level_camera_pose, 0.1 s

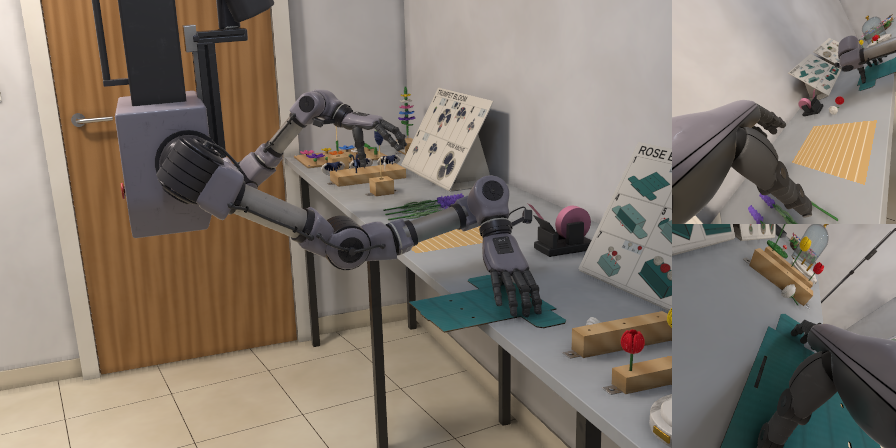R 320 622 1486, 0 100 0, 15 0 -99, 96, tips 15 -38 106, 29 132 104, 5 133 105, -19 133 102, -45 125 82. L 93 427 2082, 38 91 -19, -81 43 40, 96, tips 15 12 123, 26 -105 124, 5 -106 125, -16 -106 122, -40 -102 103. Base. Camera 1419, -2 28 96, 100 6 0
R580656621500600500515500401096t500500500i500500500m500500500r500500500l500500500 L523607770538591481419543540096t500500500i500500500m500500500r500500500l500500500 B500500500

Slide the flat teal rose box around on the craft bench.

R579657620499600502504502400096t502501501m500495504 L523607770538591481419542540096
